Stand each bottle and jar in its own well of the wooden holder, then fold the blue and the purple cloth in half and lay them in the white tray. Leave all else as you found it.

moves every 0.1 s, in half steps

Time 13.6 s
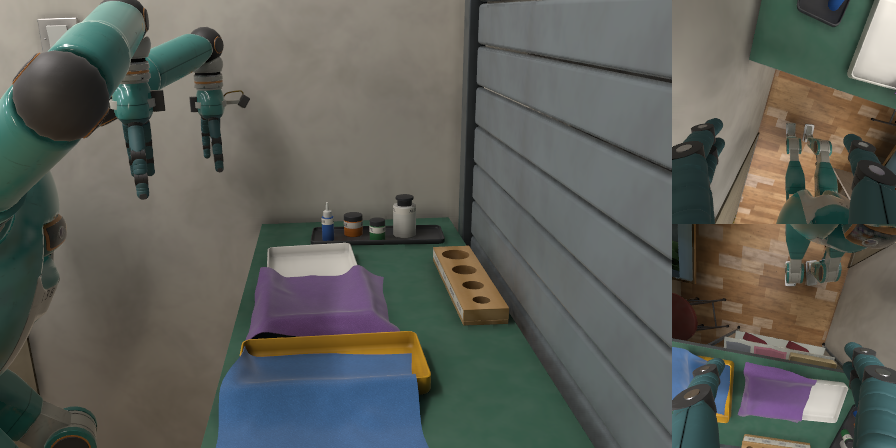C518 R422561494500600500471500596126t500425646i512574647m488574647e427521421 L430575590499600500529500404126t500575645i512426647m488426647e396533526

hold
B501499499
B503495497
B505490494
B508485491
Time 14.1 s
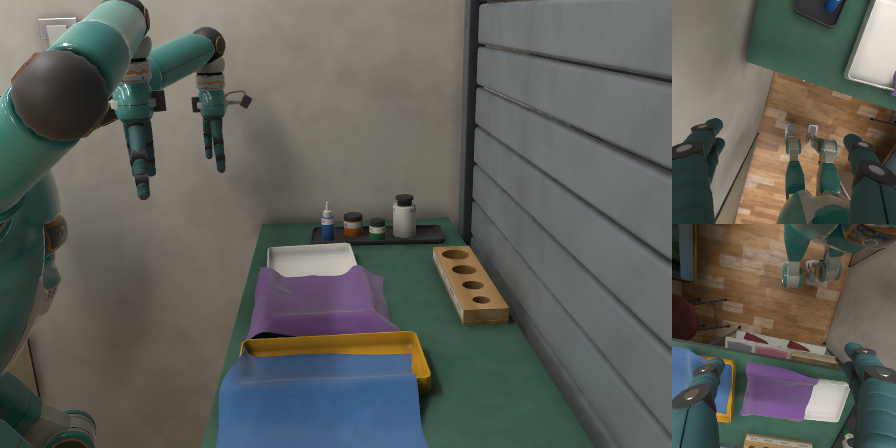C518 R423561492500600500471500596126t500425646i512574647m488574647e428521419 L432575588500600500528500404126t500575645i512426647m488426647e397533524

B511481489
B513477486
B515473483
B517470481
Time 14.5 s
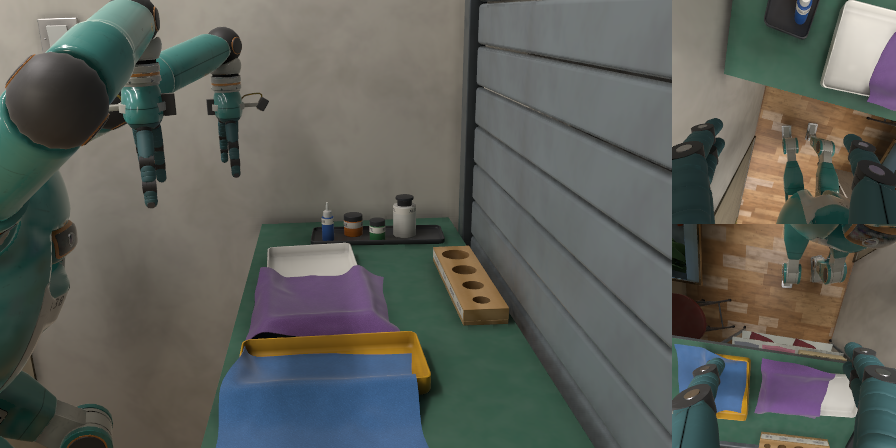C518 R430561481500600500475500597126t500425646i512574647m488574647e432521407 L443575576499600500524500403126t500575645i512426647m488426647e406533513

B519467480
B520465479
B520463478
B520462477
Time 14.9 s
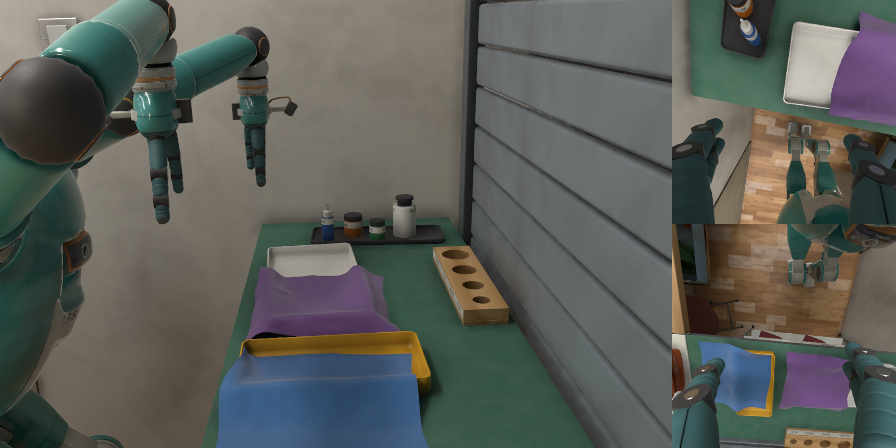C518 R440561462500600500481500598126t500425646i512574647m488574647e438521389 L459575556499600500518500402126t500575645i512426647m488426647e418533497

B521462477
B521462477
B520463478
B519465479
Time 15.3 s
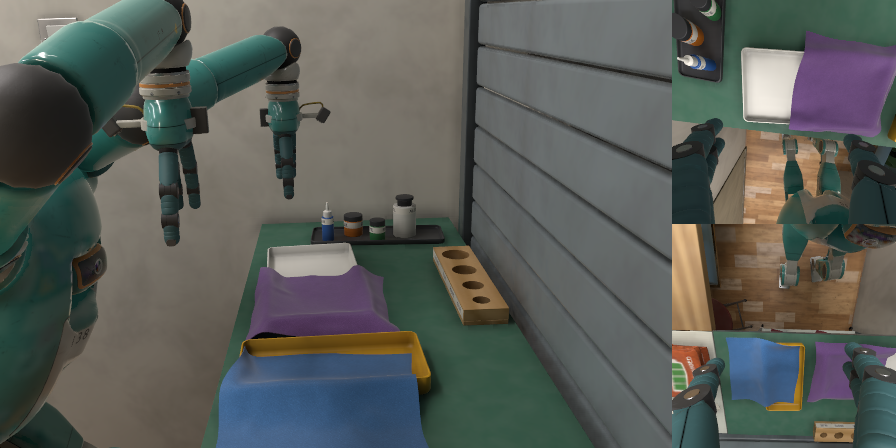C518 R450561442500600500488500599126t500425646i512574647m488574647e442521369 L475575534499600500511500401126t500575645i512426647m488426647e430533477

B518468480
B517470481
B515473484
B512477486
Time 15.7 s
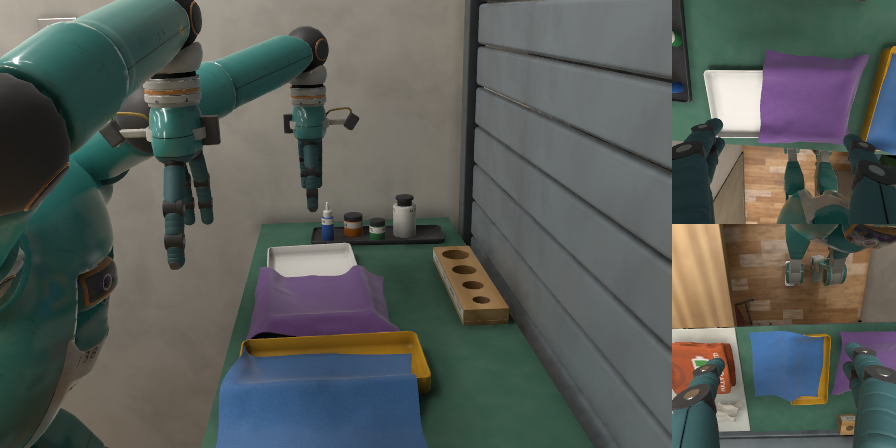C518 R457561424500600500494500600126t500425646i512574647m488574647e445521352 L487575515499600500506500400126t500575645i512426647m488426647e439533461

B510482489
B508486491
B506491494
B503496497
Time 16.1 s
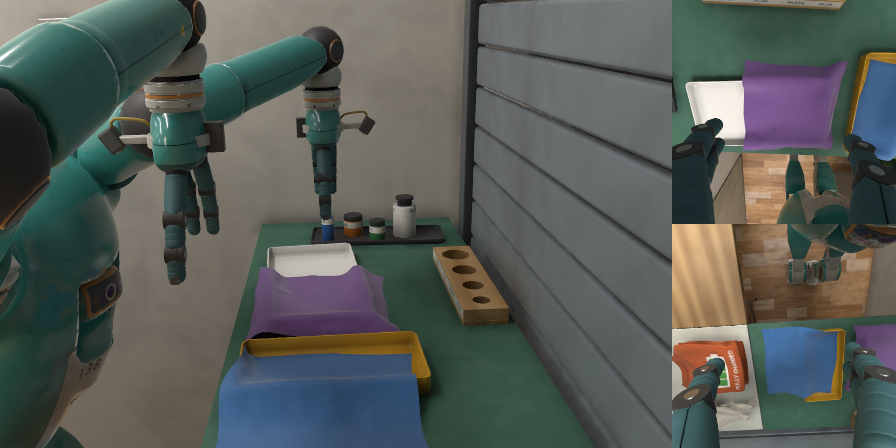C518 R459561416500600500496500600126t500425646i512574647m488574647e445521344 L492575506499600500503500400126t500575645i512426647m488426647e442533453

hold
hold
hold
hold
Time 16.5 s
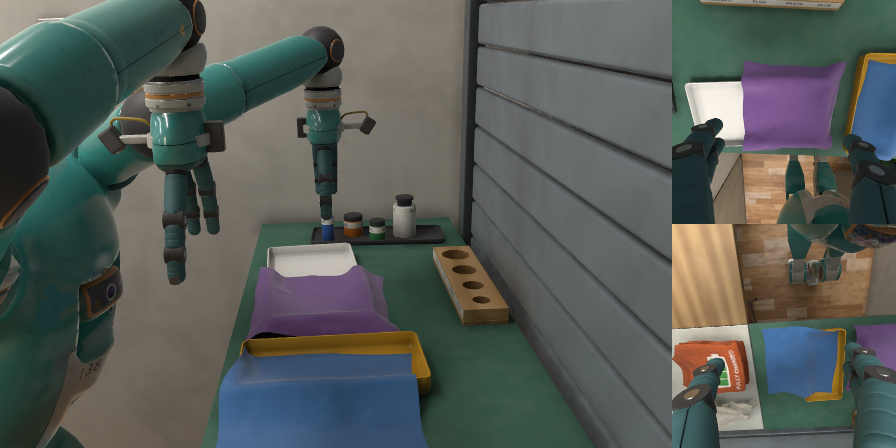C518 R459561416500600500497500600126t500425646i512574647m488574647e445521344 L492575506499600500503500400126t500575645i512426647m488426647e443533453

L505502507502504500500t500498500i500502500m500502500
L509502516502510502500t500490500i500510500m500510500
L512504527503518503500t500488500i500512500m500512500
L517506536505524503500t500489500i500511500m500511500
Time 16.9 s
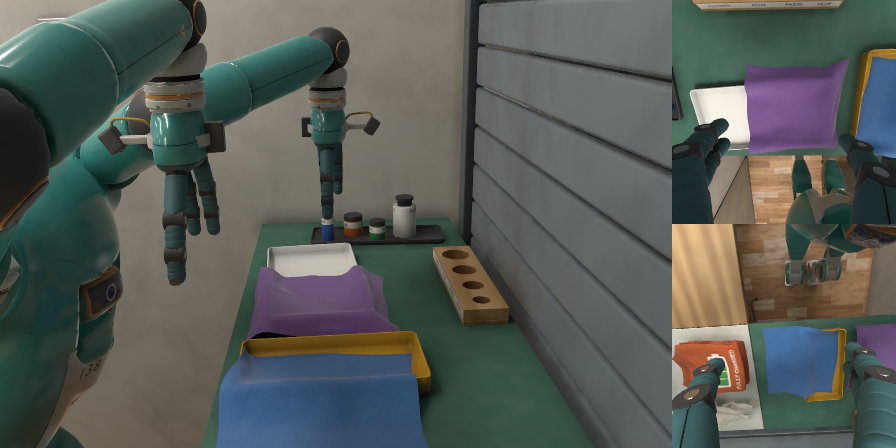C518 R459561416500600500497500600126t500425646i512574647m488574647e446521344 L494575508498600501498501400121t500569646i512432647m488432647e445533455

L523508546505528503500t500492500i500511500m500511500
L526508551505532505500t500493500i500511500m500511500
L527508555507536506500t500494500i500511500m500511500e531490535
L527510555507536506500t500494500i500511500m500511500e531490537
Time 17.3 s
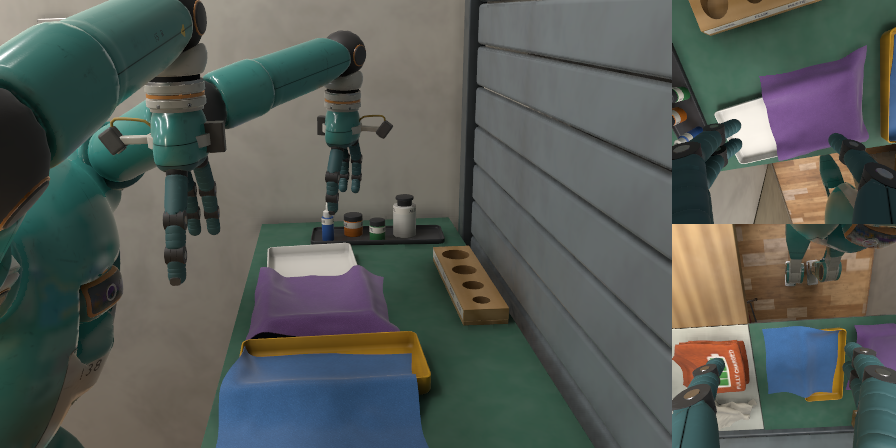C518 R459561416500600500497500600126t500425646i512574647m488574647e446521344 L499577519495600506472505404094t500557646i512447647m488447647e452531462

L527510555507536506500t500494500i500511500m500511500e531494537
L527508555507536504500t500493500i500510500m500510500e527496535
L527508555507536504500t500492500i500504500m500504500e527500535
L527508555509534506500t500491500i500503500m500503500e527500537
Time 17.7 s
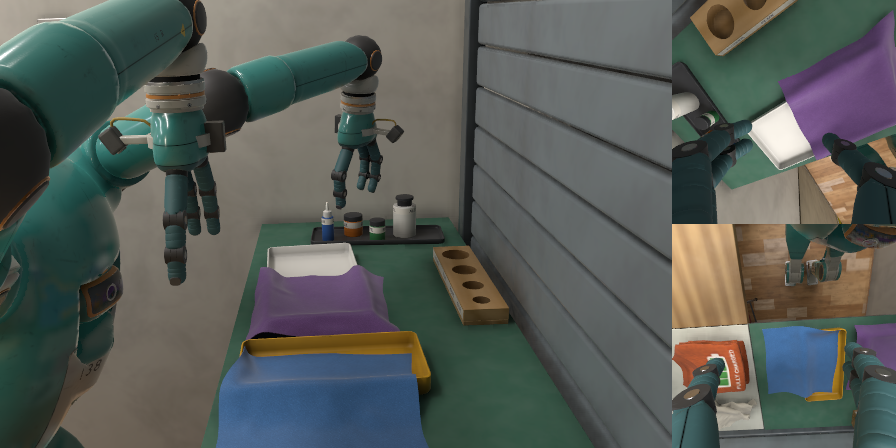C518 R459561416500600500497500600126t500425646i512574647m488574647e446521344 L505579531494599512447507415075t500550646i512458647m488458647e458530470

L527508555509534506500t500495500i500500499m500500499
L527510555507536504500i500506499m500506499
L527510555507536504500i500501500m500501500
L527510555507536506500t500499499i500501500m500501500
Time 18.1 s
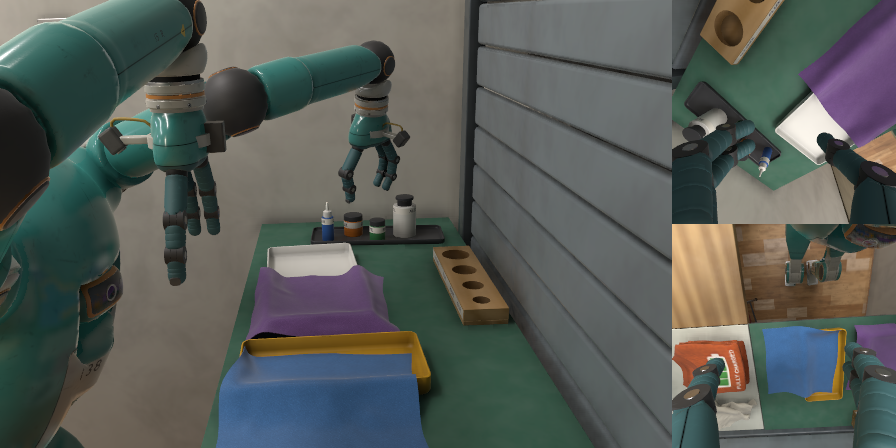C518 R459561416500600500497500600126t500425646i512574647m488574647e446521344 L511581543494598520427509433067t500545646i512461646m488461646e464531478

L527508555507536506500t500489499i500506500m500506500
L527508555507536506500t500498499i500499500m500499500e518500539
L527508555507536504500t500499500e516498538
L525510555507536504500e516500538
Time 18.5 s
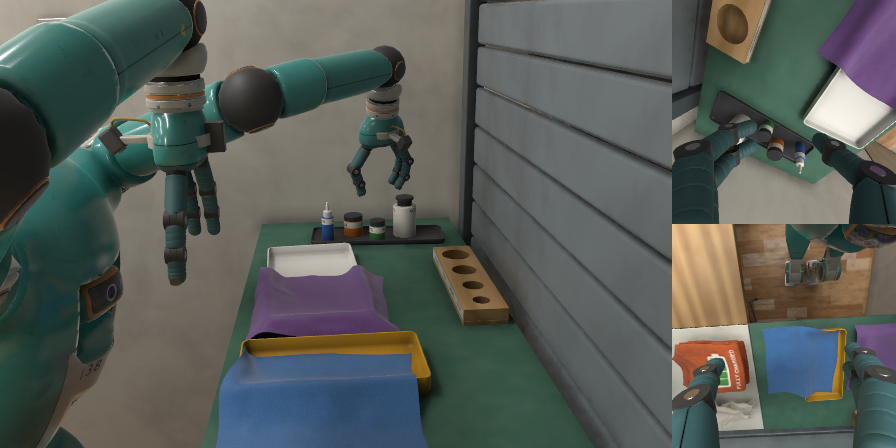C518 R459561416500600500497500600126t500425646i512574647m488574647e446521344 L517583556496597525411508455062t500541645i512462646m488462646e468531487

L525510555507536506500e516502540
L527508555507534506500e515504542
L527508555507534504500e513502542
L527510555507536504500
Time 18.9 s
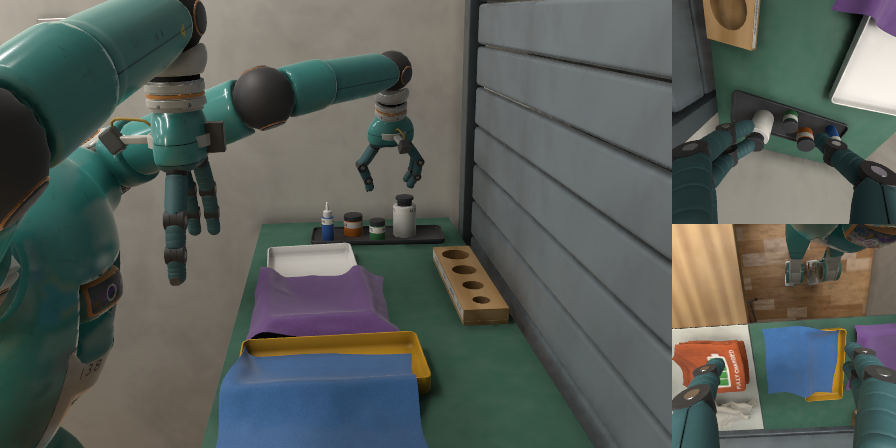C518 R459561416500600500497500600126t500425646i512574647m488574647e446521344 L522584566499595530403506477065t500542645i512460646m488460646e471531496

L527512557507536506500
L528514559507536506500
L523518554507534504500
L518520541507530504500
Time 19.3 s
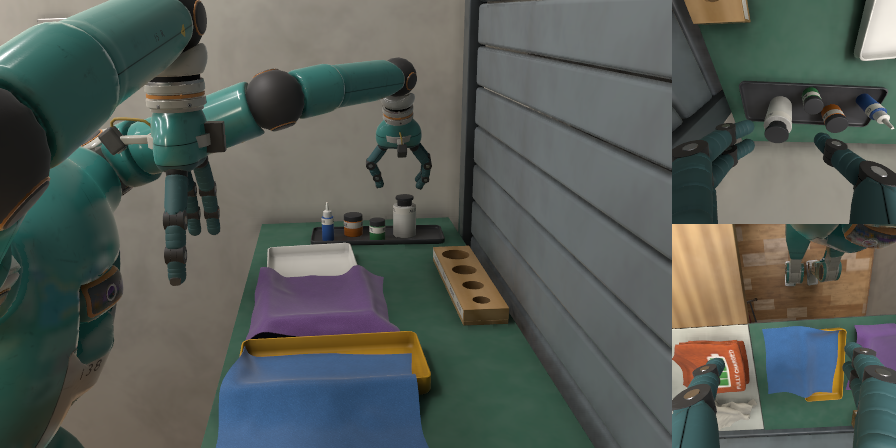C518 R459561416500600500497500600126t500425646i512574647m488574647e446521344 L529588580505594535400503507065t500542645i512460646m488460646e474534506

L511518525505524503500
L505516513503518503500
L503512507502512500500e498494502
L501510504
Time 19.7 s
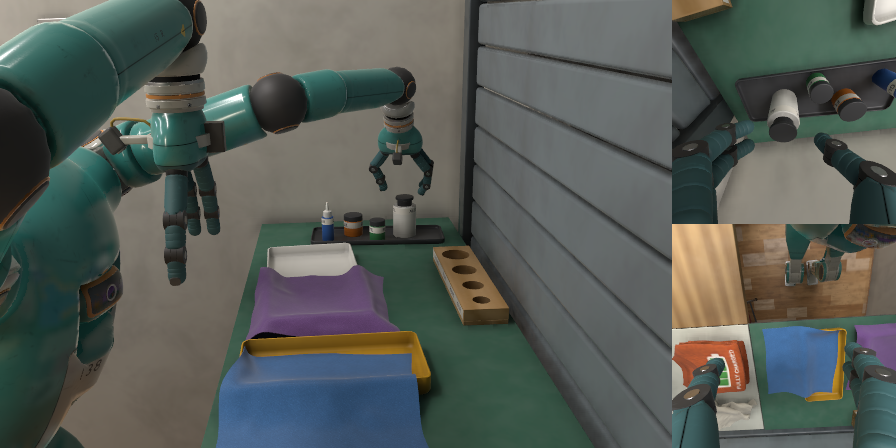C518 R459561416500600500497500600126t500425646i512574647m488574647e446521344 L530591584508593536402500522065t500542645i512460646m488460646e475535508

hold
L500502502
hold
hold
L503516503
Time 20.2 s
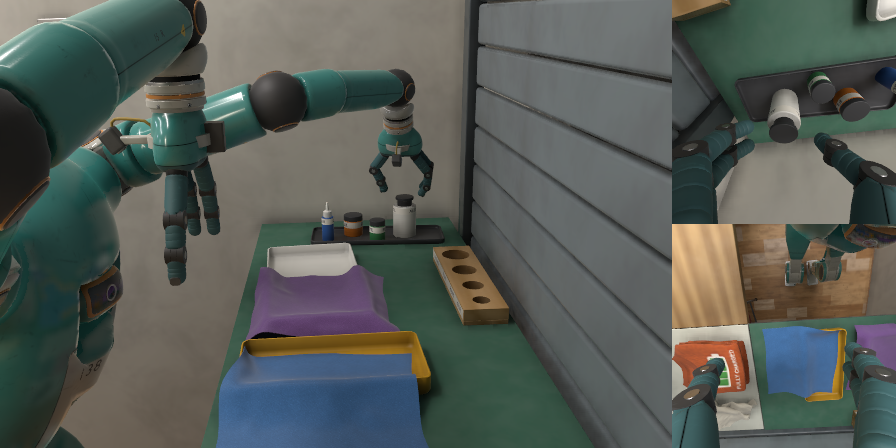C518 R459561416500600500497500600126t500425646i512574647m488574647e446521344 L530592584509593536402500522065t500542645i512460646m488460646e475535508

L505534507
L507546514
L506550518
L504548517t500496500i500503500m500503500
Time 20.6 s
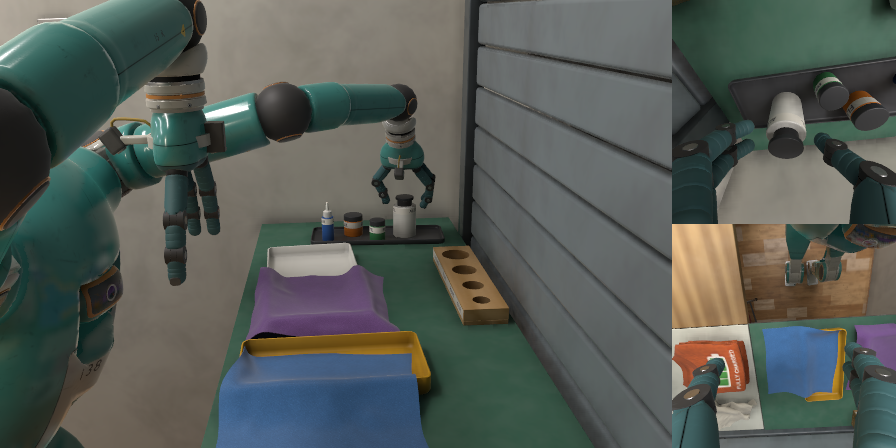C518 R459561416500600500497500600126t500425646i512574647m488574647e446521344 L532601587508593536402500522065t500542645i512460646m488460646e476540510

L503538515t500497500
L502524509t500495500i500505500m500505500
L501510504t500498500i500502500m500502500
Lt500493500i500505500m500505500
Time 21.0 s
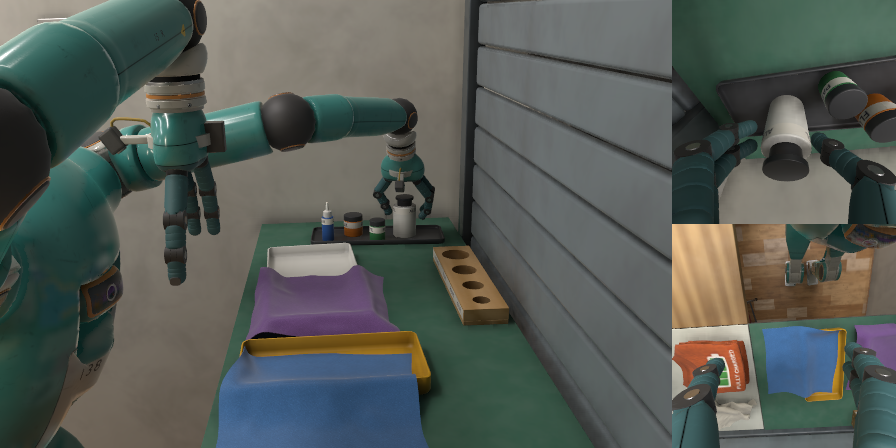C518 R459561416500600500497500600126t500425646i512574647m488574647e446521344 L532606589508593536402500522058t500538645i512463646m488463646e477544512

L500500500t500498500i500501500m500501500
Lt500494499i500505499m500505499
Lt500495500i500505500m500505500
hold
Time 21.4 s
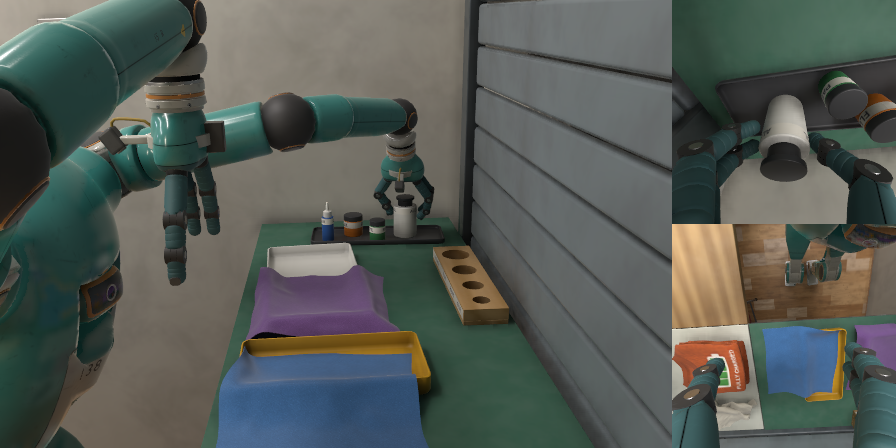C518 R459561416500600500497500600126t500425646i512574647m488574647e446521344 L532606589509593536402500522049t500533645i512467646m488467646e477544512

Lt500502501i500504501m500504501
Lt500503500i500499500m500504500
Li500499500m500505500
Lm500505500
Lt500494499i500504499m500503499
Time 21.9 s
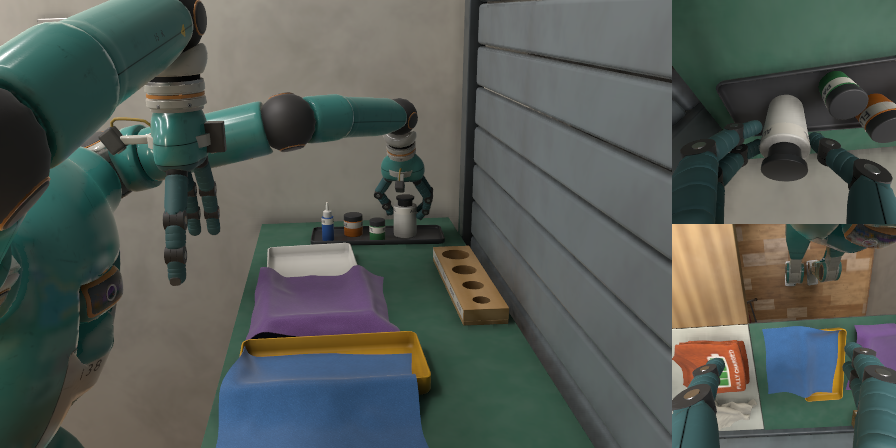C518 R459561416500600500497500600126t500425646i512574647m488574647e446521344 L532606589509593536402500522048t500535646i512468647m488472647e477544512

Lt500488498i500509499m500506499
Lt500484497i500512498m500509498
Li500509498m500510497
Lt500486497i500510498m500512497
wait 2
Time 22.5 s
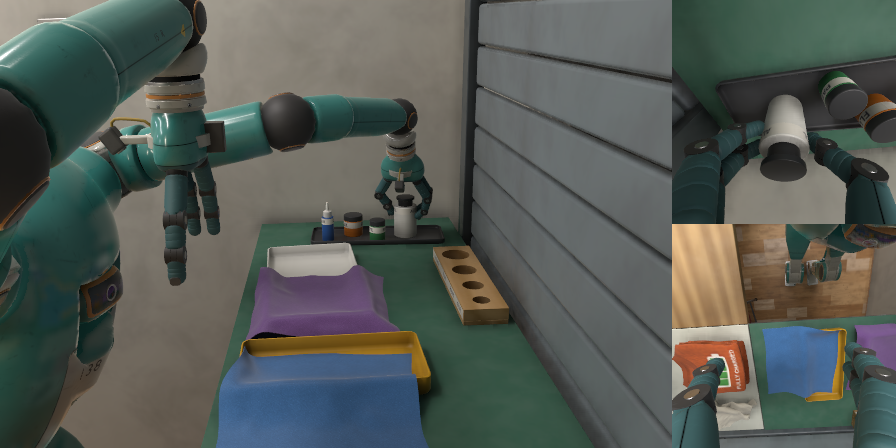C518 R459561416500600500497500600126t500425646i512574647m488574647e446521344 L532606589509593536402500522042t500531645i512472646m488473646e477544512

L500488500500502500500
L500474500500506500500e496480501
L500462498500512500500e492468500
L501456494500520500500e489462495
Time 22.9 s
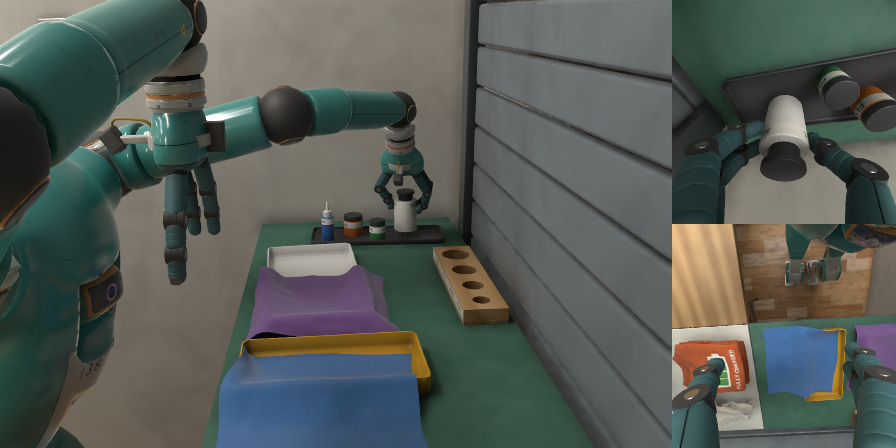C518 R459561416500600500497500600126t500425646i512574647m488574647e446521344 L532602589510593536404500526042t500531645i512472646m488473646e476540512

L506456481502528500500e489462485
L514460466502532500500
L522474447500534500500
L528486437500536500500
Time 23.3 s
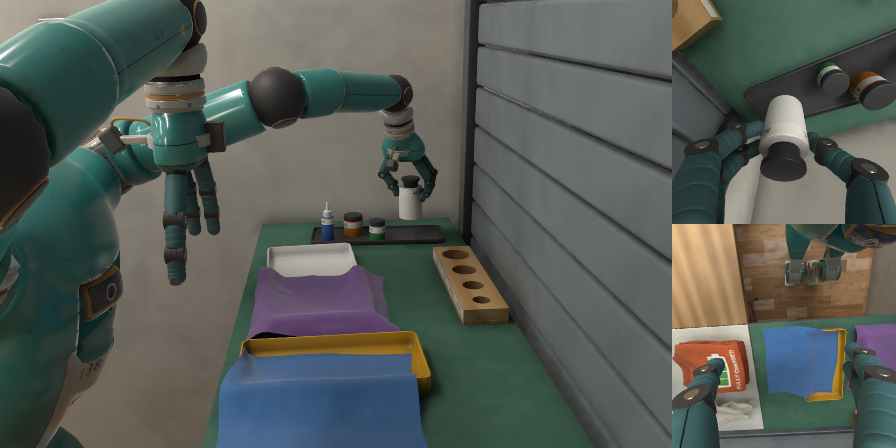C518 R459561416500600500497500600126t500425646i512574647m488574647e446520344 L535594582518593533412500547042t500531645i512472646m488473646e474533508

L532492429500536500500
L530492429500534502500e492498461
L530492429500534500500e494506460
L532494427500536500500e496510462
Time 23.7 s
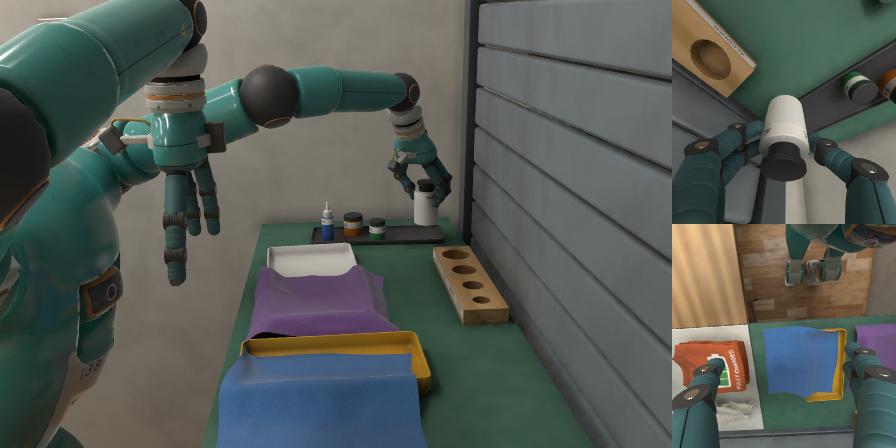C518 R459561416500600500497500600126t500425646i512574647m488574647e446521344 L542593566526593527427500569042t500531645i512472646m488473646e472532499

L532492427500536500500
L532494429500536500500
L530496427500536500500e495506474
L530500429500536500500e499512477
